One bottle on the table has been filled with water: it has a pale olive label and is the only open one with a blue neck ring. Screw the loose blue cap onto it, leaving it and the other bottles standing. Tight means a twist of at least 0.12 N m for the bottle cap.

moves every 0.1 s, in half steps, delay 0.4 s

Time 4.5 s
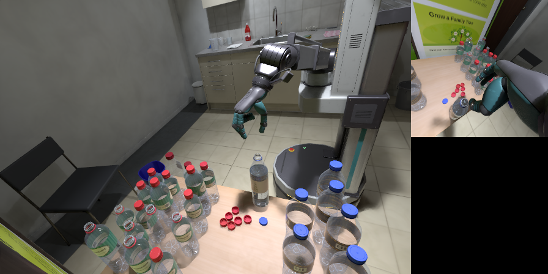C533 R520588379505598479402501481044t515518621i524577623m506577623r492531578l482532570e559548415

R497586453514480506500
R497590459514478506500
R497594466514478506500
R497594474512480507500
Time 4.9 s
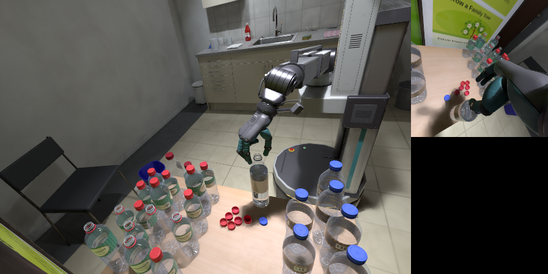C533 R520605367504600495405502468044t515518621i524577623m506577623r492531578l482532570e557562401

R498596480510482507500
R501598487508482508500
R502600493509484510500
R504598501510486512500
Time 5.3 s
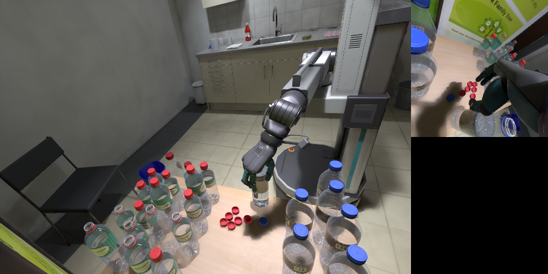C533 R519625358499600506411502454044t515518621i524577623m506577623r492531578l482532570e556579392

R506594507510486512500
R507572510507490509500
R505548509504494505500
R502526508503496503500
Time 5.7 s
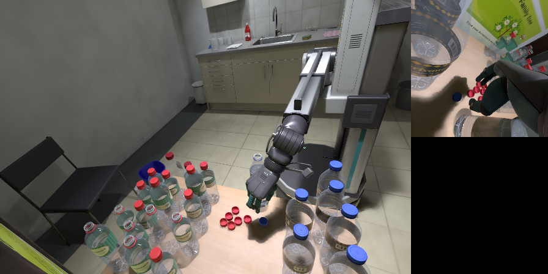C533 R519647355491599514418500443044t515518621i524577623m506577623r492531578l482532570e558598389

R502514506
hold
hold
hold
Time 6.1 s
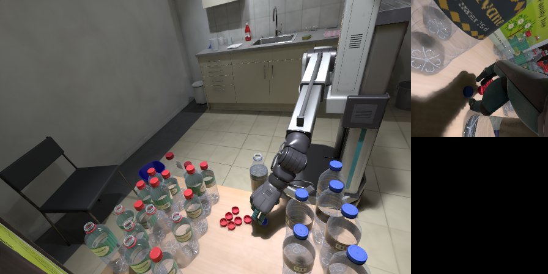C533 R520661357484597518422499438044t515518621i524577623m506577623r492531578l482532570e560609390

hold
hold
R496502501
R492506502
R492508502498500501500
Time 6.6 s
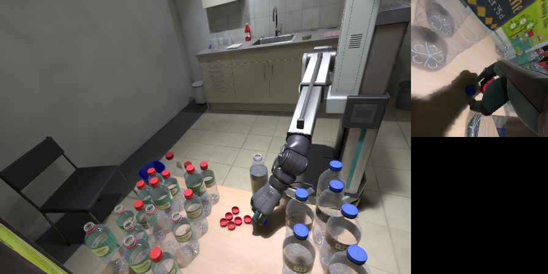C533 R520662357484597518422499437044t515518621i524577623m506577623r492531578l482532570e560610390

R493508504
R497508503
R499508502
R499508502
R499510502
